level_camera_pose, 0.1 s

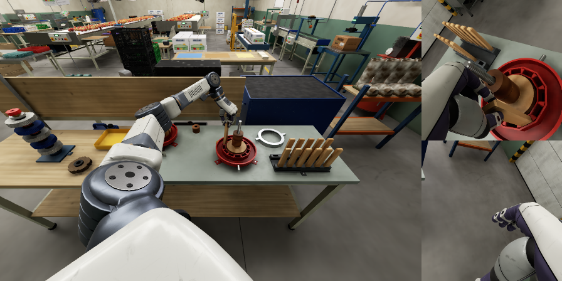R 612 100 -122, 0 100 0, 76 0 65, 96, tips 15 -12 123, 21 106 124, 4 106 125, -13 107 122, -28 104 102. L 84 454 616, 0 100 0, -88 0 47, 0, tips 15 -36 124, 16 -58 125, 7 -45 63, -10 -43 56, -22 -42 51. Head 50 43. Camera 648, 0 68 74, 100 0 0
R653525220500600500576500565096t500500500i500500500m500500500r500500500l500500500 L521614404500600500412500547000t500500500i500500500m500500500r500500500l500500500 E500500

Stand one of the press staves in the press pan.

L521615404500600500412500547000t502484495i503514494m500501501r500501500l501500500 E499500
